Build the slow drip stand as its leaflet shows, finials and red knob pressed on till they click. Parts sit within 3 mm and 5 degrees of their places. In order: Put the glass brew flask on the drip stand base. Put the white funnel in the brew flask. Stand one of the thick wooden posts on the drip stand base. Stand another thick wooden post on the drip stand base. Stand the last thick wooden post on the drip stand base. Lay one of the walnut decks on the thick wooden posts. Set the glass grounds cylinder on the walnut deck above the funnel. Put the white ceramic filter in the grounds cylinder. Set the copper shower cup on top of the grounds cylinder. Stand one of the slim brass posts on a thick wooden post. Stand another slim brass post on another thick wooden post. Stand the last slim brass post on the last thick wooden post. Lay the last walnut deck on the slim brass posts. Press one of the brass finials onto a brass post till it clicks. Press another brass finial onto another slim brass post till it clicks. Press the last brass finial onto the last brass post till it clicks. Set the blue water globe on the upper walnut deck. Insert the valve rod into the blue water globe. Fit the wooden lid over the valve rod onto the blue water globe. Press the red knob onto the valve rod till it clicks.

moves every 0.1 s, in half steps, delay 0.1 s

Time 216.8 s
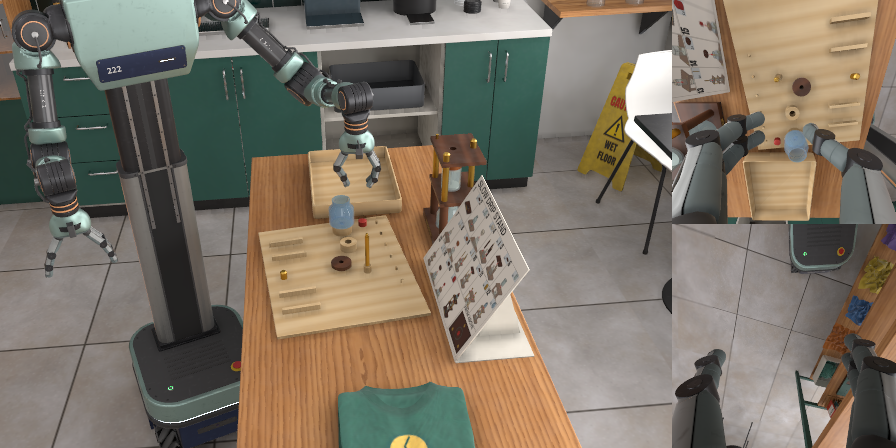C534 R339747595500600500591500541126t500425646i512574647m488574647e306714664 L500740662500600500400500498042t500530646i512471646m488471646e467699733

L414570477500504500500
L413570474
L415570475500502500500
L416570478500502500500
L417570476
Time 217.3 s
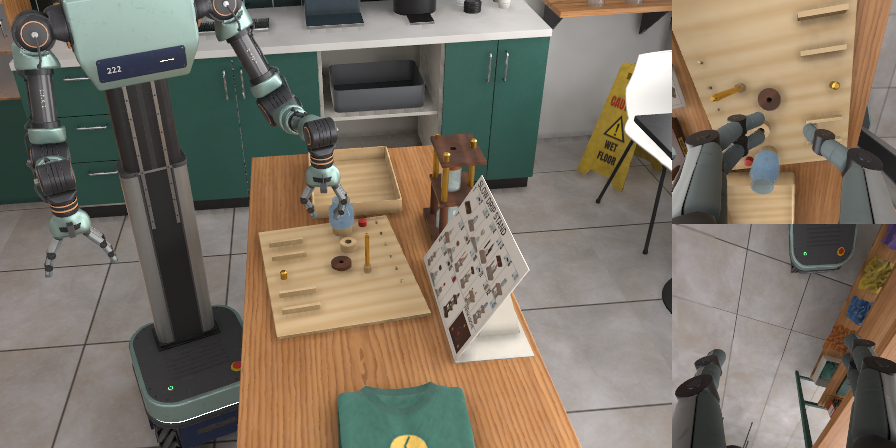C534 R339747595500600500591500541126t500425646i512574647m488574647e306714664 L480758656500600500400500500042t500530646i512471646m488471646e449710728

L416574478500502500500
L420574478500504500500
L422576479
L428578480
L438576484498502499500
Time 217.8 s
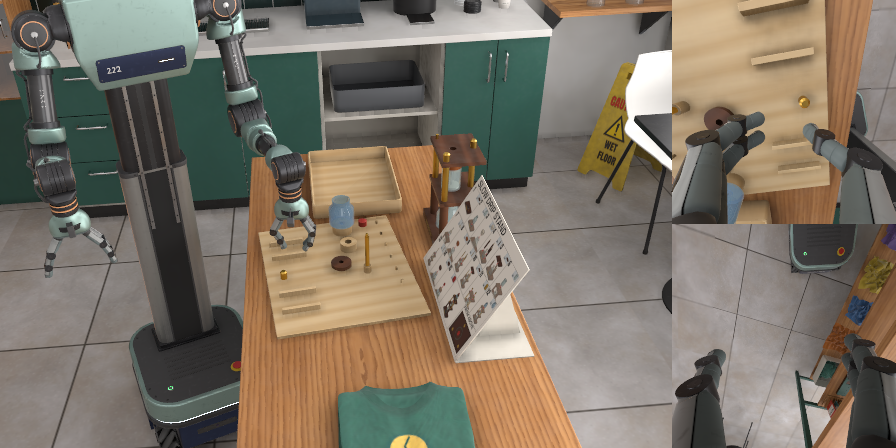C534 R339747595500600500591500541126t500425646i512574647m488574647e306714664 L457781649500600501400500503042t500530646i512471646m488471646e424715721

L458564488
L478550494
L492526498
hold
hold
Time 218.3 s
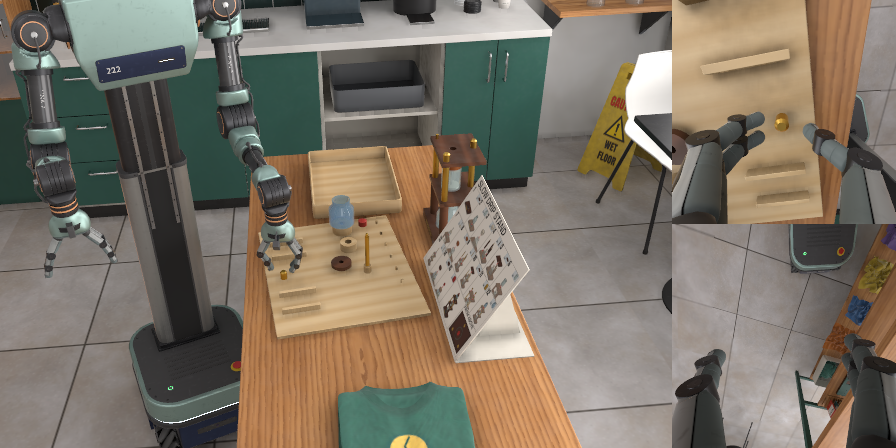C534 R339747595500600500591500541126t500425646i512574647m488574647e306714664 L451792647500600500400500503042t500530646i512471646m488471646e420715718

hold
hold
hold
L503498504
L504500505
hold
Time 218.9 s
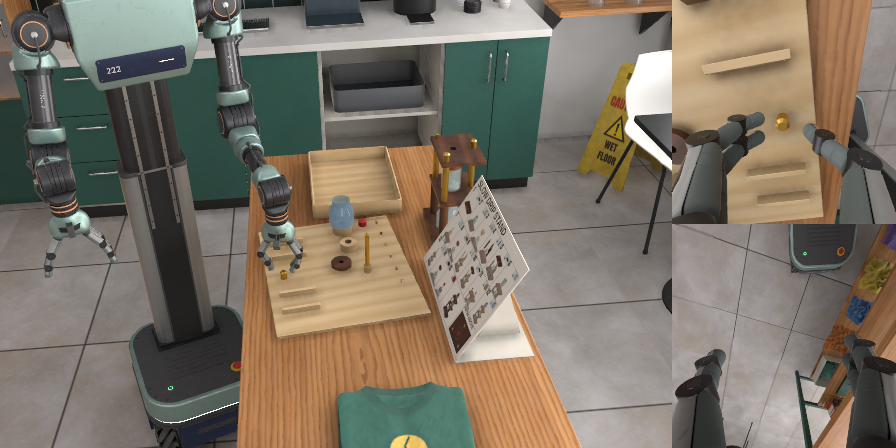C534 R339747595500600500591500541126t500425646i512574647m488574647e306714664 L452792647500600500400500503042t500530646i512471646m488471646e421715719

hold
hold
L495512504t500492500i500507500m500507500
L493528508t500487500i500512500m500512500
L496530507499500502500t500487500i500512500
L498522503i500512500m500512500
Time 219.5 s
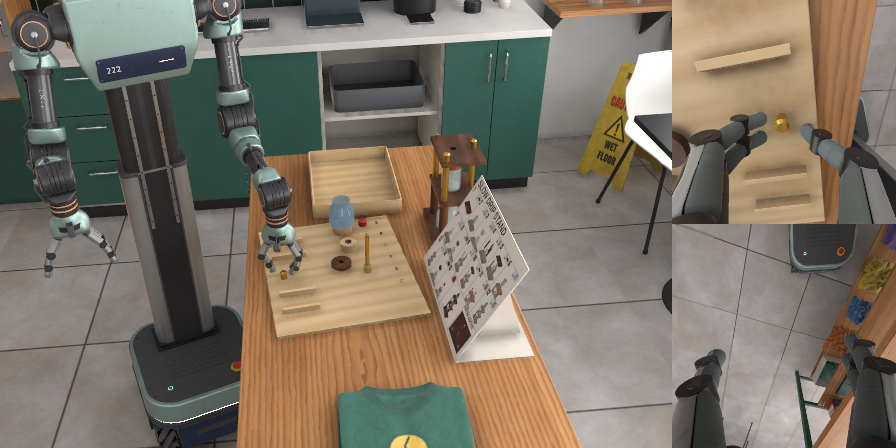C534 R339747595500600500591500541126t500425646i512574647m488574647e306714664 L451795648500600500400500503031t500524646i512476647m488476647e421715719

L501510503t500494500i500505500m500505500
L499502502i500505500m500505500
Lt500496498i500502499m500502499
Lt500492497i500505498m500505498
Lt500489495i500507497m500507497
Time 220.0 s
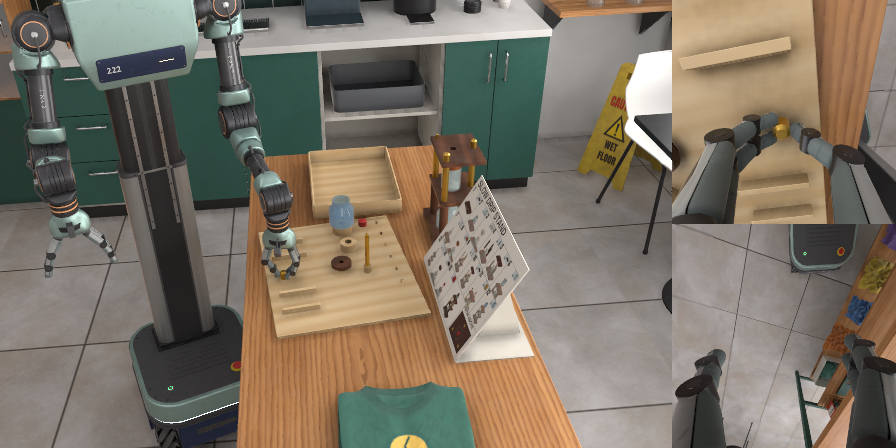C534 R339747595500600500591500541126t500425646i512574647m488574647e306714664 L451798648500600500400500503012t500514646i512486647m488486647e421715718

Lt500491496
Lt500489495i500509497m500509497
Lt500485493i500513495m500513495
Lt500484492m500514494
Lt500483492i500514494
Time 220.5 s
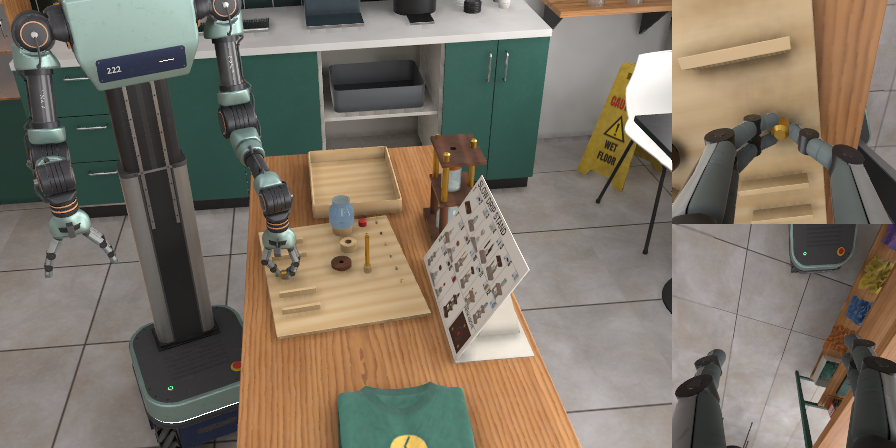C534 R339747595500600500591500541126t500425646i512574647m488574647e306714664 L451798648500600500400500503008t500512645i512487646m488487646e421715718

hold
hold
L503482504
L508464507
L526448519
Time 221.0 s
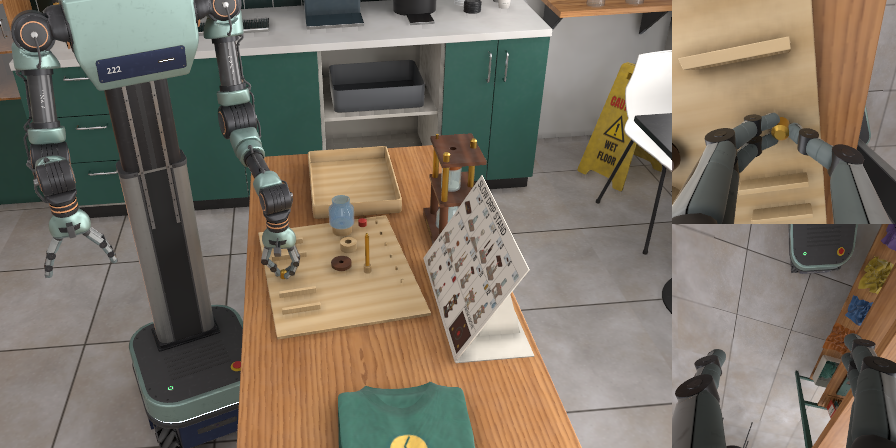C534 R339747595500600500591500541126t500425646i512574647m488574647e306714664 L451797648499600500400500503008t500512644i512487646m488487646e421715719

L548442534
L564438545500502500500
L574436553
L575438554502502501500
L576436552
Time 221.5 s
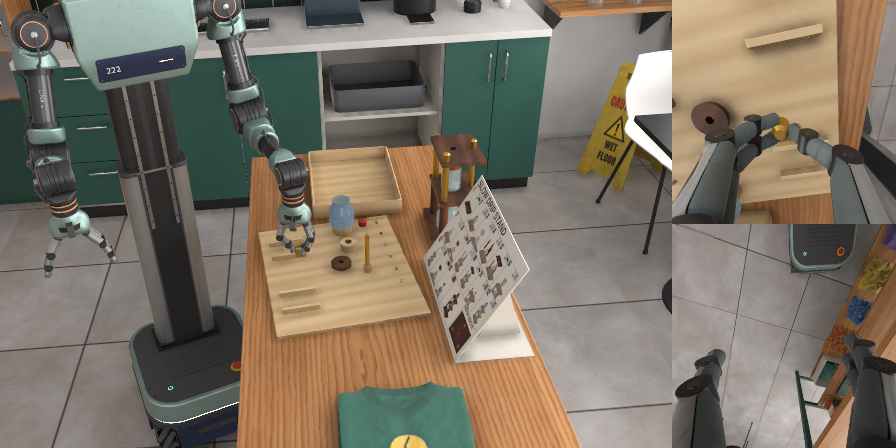C534 R339747595500600500591500541126t500425646i512574647m488574647e306714664 L466781659500600499400500504008t500512644i512487646m488487646e434715732

L576434552500502500500
L574434553500504500500
L574434553
L572436552502502501500
L576436552
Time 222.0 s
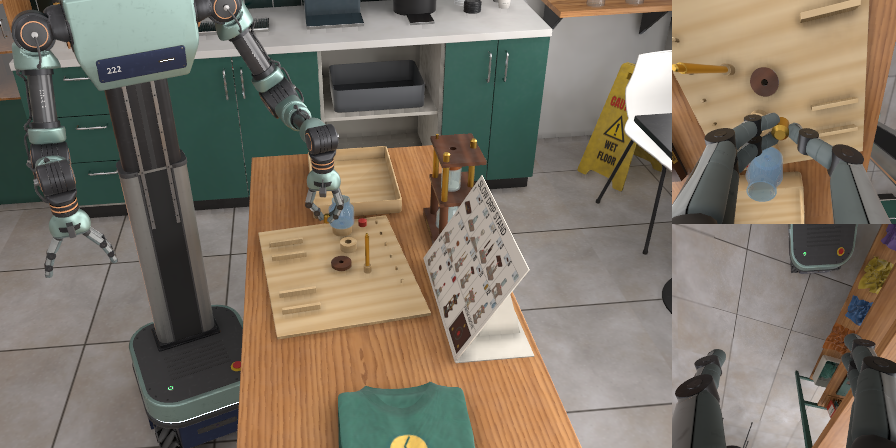C534 R339747595500600500591500541126t500425646i512574647m488574647e306714664 L484765671500600500400500507008t500512644i512487646m488487646e452708744

L577434550500504500500
L577436550500504500500
L576440549
L577440548502502501500
L577438548501504503500
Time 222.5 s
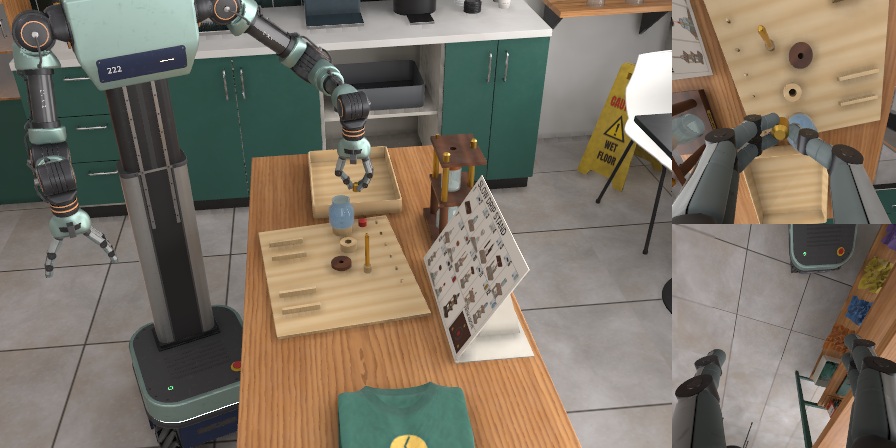C534 R339747595500600500591500541126t500425646i512574647m488574647e306714664 L507747685499600500400499509007t500512644i512487646m488487646e478683759

L578434544501504503500
L579432542501504503500
L577434539
L577432539499504502500
L576436540
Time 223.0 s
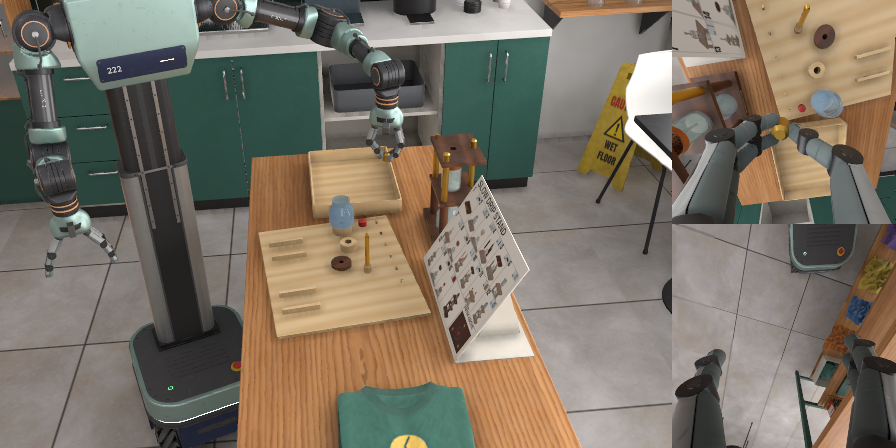C534 R339747595500600500591500541126t500425646i512574647m488574647e306714664 L529730696497600501401497512007t500512644i512487646m488487646e489660762

L579442547502502501500
L582454555501502498500t500485493i500514494
L582466562499504497500
L581478568498504495500
L573492566498502495500
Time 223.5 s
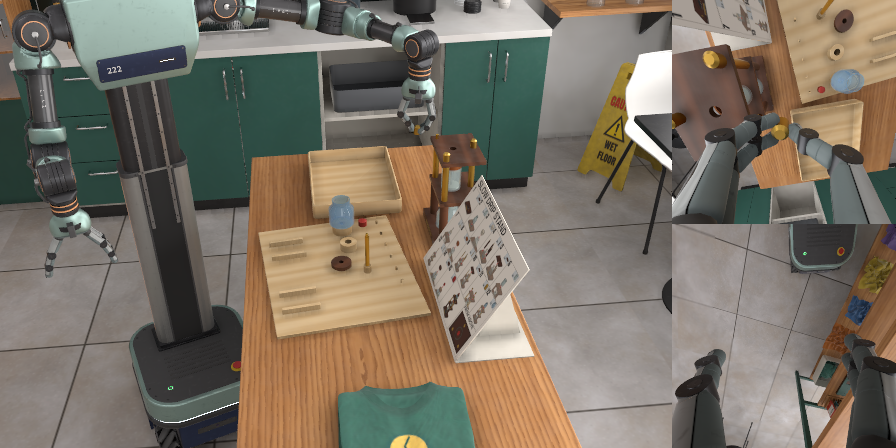C534 R339747595500600500591500541126t500425646i512574647m488574647e306714664 L551718709497600500401497516008t500512644i512487646m488488646e491657759

L558506556501500494500
L538516539
L518524521502500497500
L503526506
L495520502
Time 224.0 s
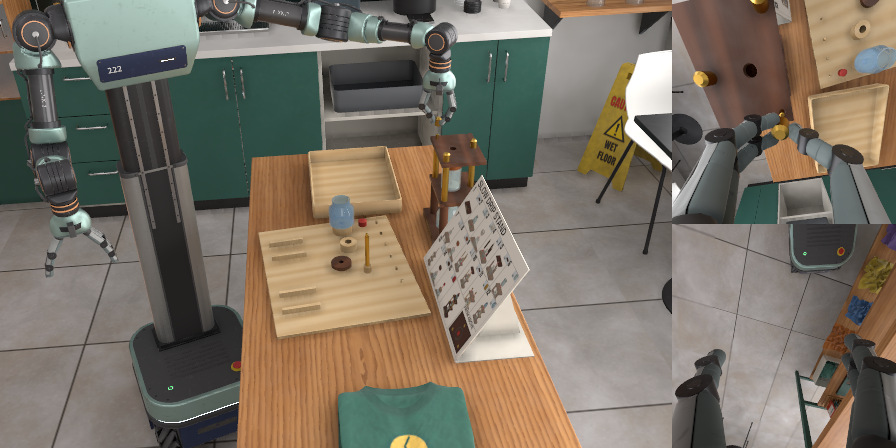C534 R339747595500600500591500541126t500425646i512574647m488574647e306714664 L564722720499600500401499516008t500512644i512487646m488488645e491661753

L495512502
hold
hold
hold
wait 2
L493496501
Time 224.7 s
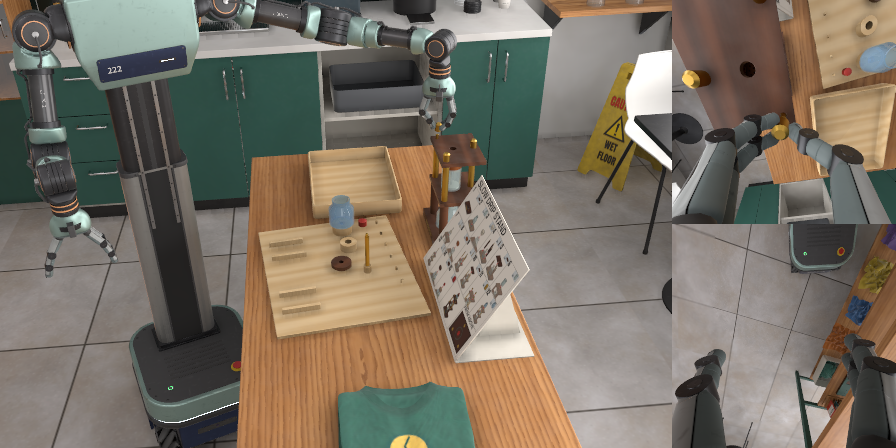C534 R339747595500600500591500541126t500425646i512574647m488574647e306714664 L563725720500600500401500516008t500512644i512487646m488488645e491662753

L491496500
hold
hold
hold
L496496503
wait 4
L495500502
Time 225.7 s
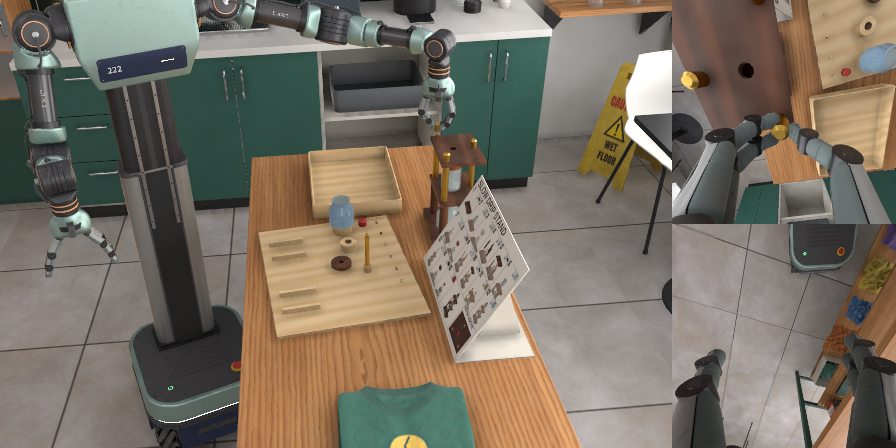C534 R339747595500600500591500541126t500425646i512574647m488574647e306714664 L563725720500600500401500516008t500512644i512487646m488488645e491662753

L495504502
L495508502
L496508503
L497506501
L496504500
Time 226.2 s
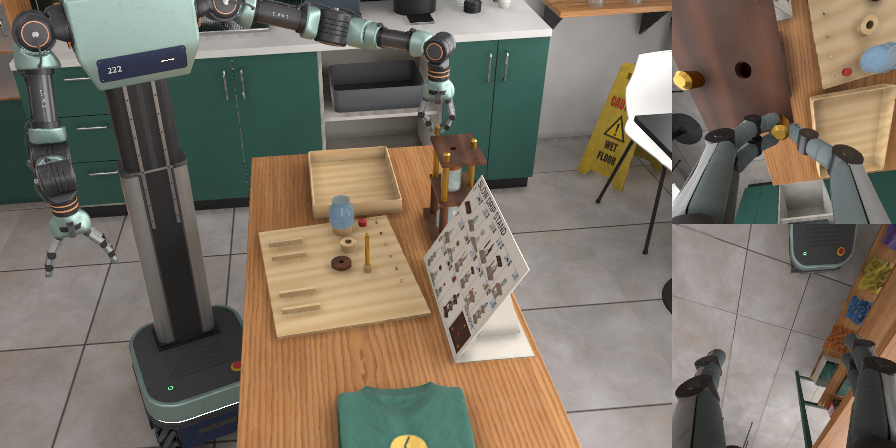C534 R339747595500600500591500541126t500425646i512574647m488574647e306714664 L563727720500600500401500516008t500512644i512487646m488488645e490663753

L495502502
L496502503
L496504503
L496506500
L497506501
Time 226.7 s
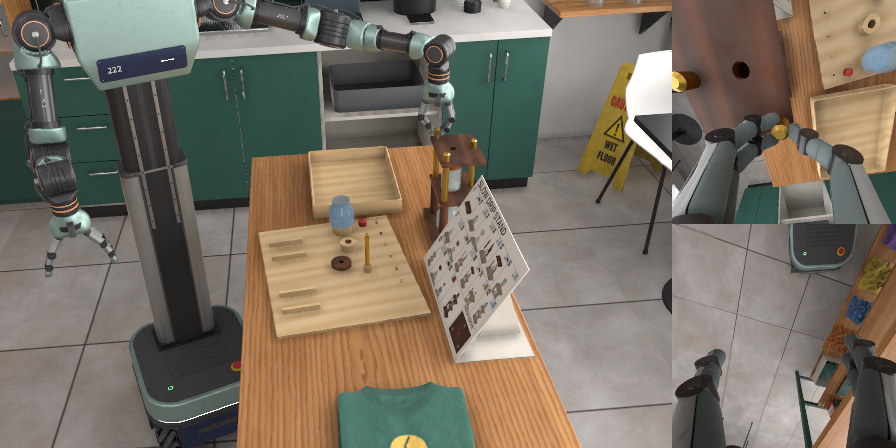C534 R339747595500600500591500541126t500425646i512574647m488574647e306714664 L563729720500600500401500516007t500512644i512487646m488488645e490664752

L497508501
hold
L495500502
hold
Li500515493
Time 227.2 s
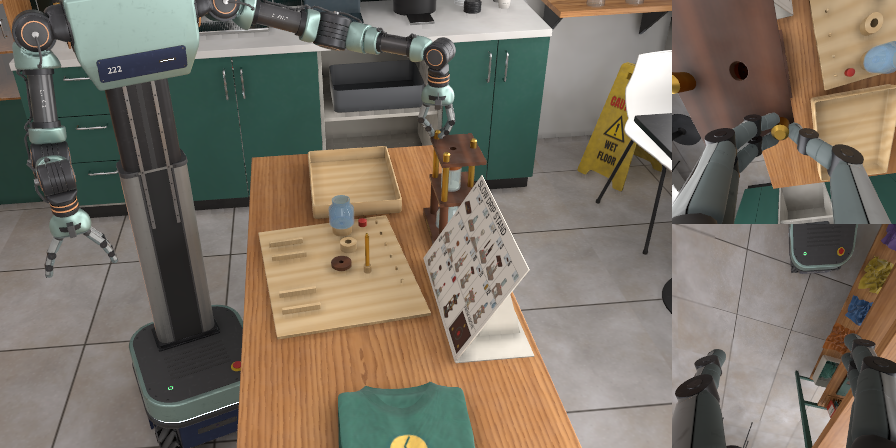C534 R339747595500600500591500541126t500425646i512574647m488574647e306714664 L563731720500600500401500516007t500512644i512487646m488488645e490665752

Li500516493m500513495
L496502503t500478489i500520490m500518492
L496508503t500478488
L496512500i500520490m500518492
L496518500t500477488
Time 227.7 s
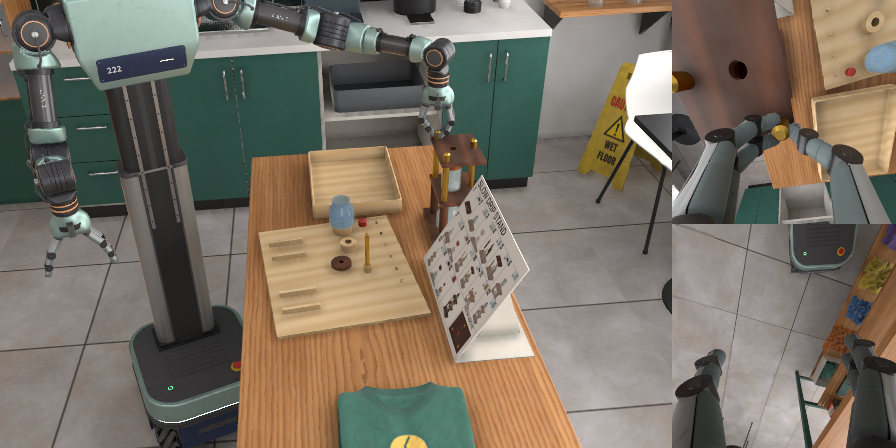C534 R339747595500600500591500541126t500425646i512574647m488574647e306713664 L563731720500600500401500516006t500512644i512488645m488489645e490665751

L496522503
L496526503
L497528501
Lt500476487i500518493
L497518501
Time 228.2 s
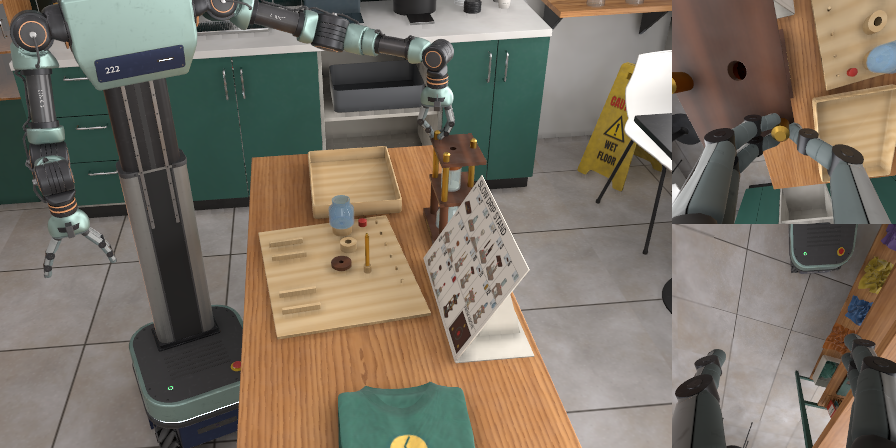C534 R338747595500600500591500541126t500425646i512574647m488574647e307713664 L563732720502600500401501516006t500511644i512488644m488489644e490666750

L496508503
L496500503
L496496503
L496494503
hold
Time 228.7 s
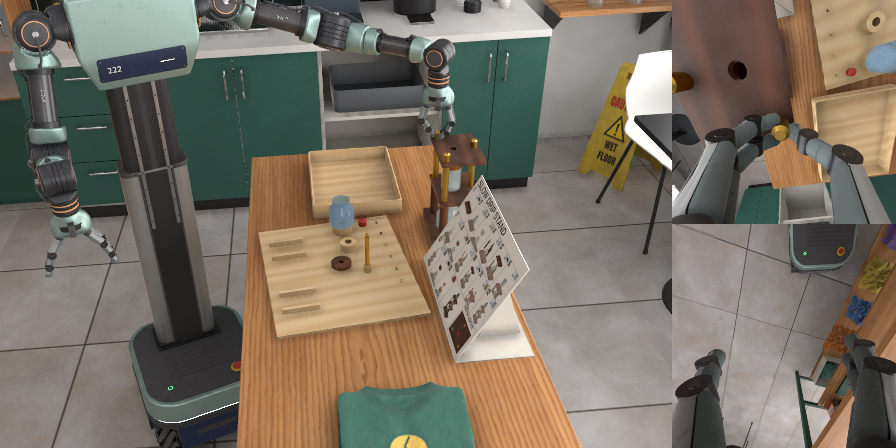C534 R339747595500600500591500541126t500425646i512574647m488574647e306714664 L563732720500600500401500516006t500511644i512488645m488489645e490665752

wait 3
Lt500478488i500517492m500515493
L495498502t500490495i500508497m500507497
Lt500501500i500499500m500499500
L495496502t500502500i500498500m500498500
L496494503t500502500i500497500m500497500
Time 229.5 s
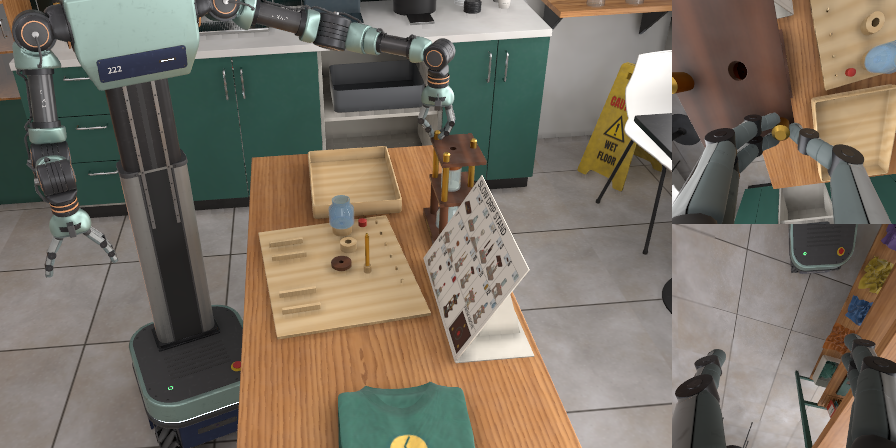C534 R339747595500600500591500541126t500425646i512574647m488574647e306713664 L563731720500600500401500516008t500513645i512487646m488488645e490665752

L496492503t500503500i500496500m500497500
L496482503t500507500i500493501m500494501
L495472502t500507500i500493501m500492501
L495468502i500496500m500495501
L496470503i500498501
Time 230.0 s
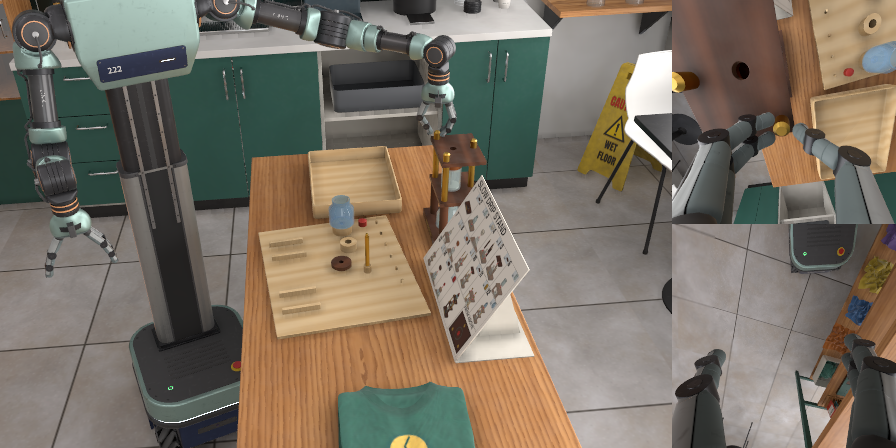C534 R339747595500600500591500541126t500425646i512574647m488574647e306714664 L563728720500600500401500516024t500521645i512480646m488481646e490663753

L496482503
hold
hold
hold
hold
L483488486500502500500t500505500i500496499m500495500
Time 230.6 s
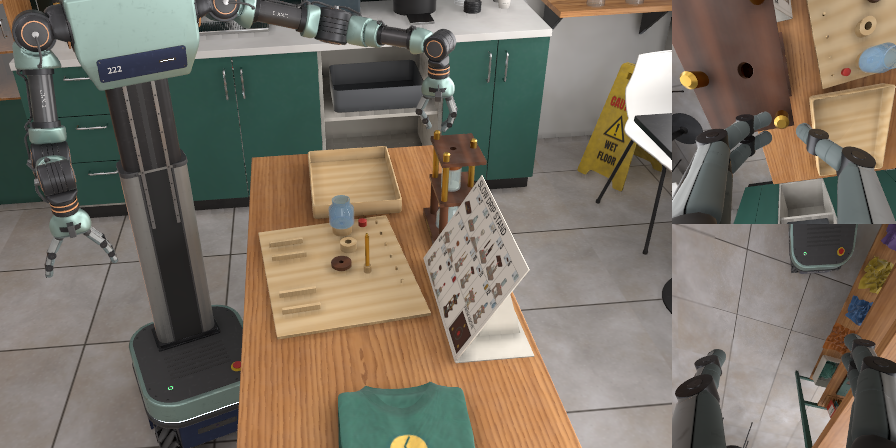C534 R339747595500600500591500541126t500425646i512574647m488574647e306714664 L563725720500600500401500516026t500522645i512478647m488479646e491662754

L467480470500504500500t500513500i500487499m500486500
L444484453500508500500t500521501i500479500m500479501
L426496445499508502500t500526500i500474500m500474500
L411518446499510502500t500528500i500472500m500472500
L406540454501510503500t500524500i500476500m500476500
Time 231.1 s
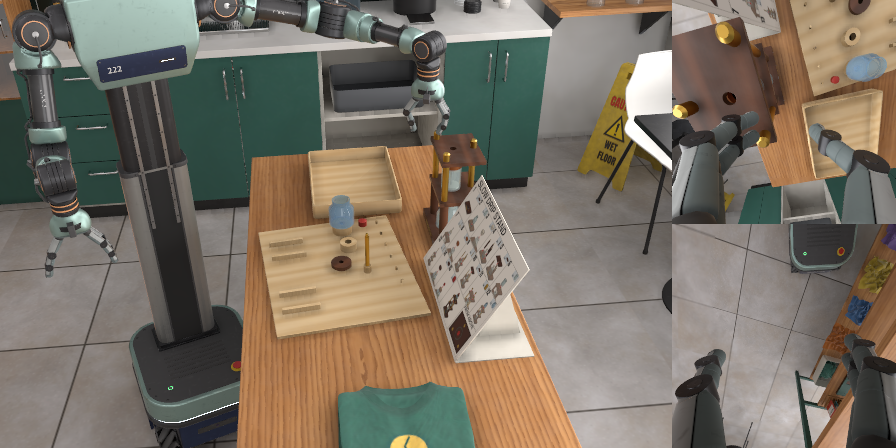C534 R339747595500600500591500541126t500425646i512574647m488574647e306714664 L552723710500600501402500520063t500541646i512461647m488461647e490658759

L402554461500510504500t500515500
L405558470498510503500t500508499
L405558481497512501500i500498499
L403560489498512499500t500501500
L401562497498512499500
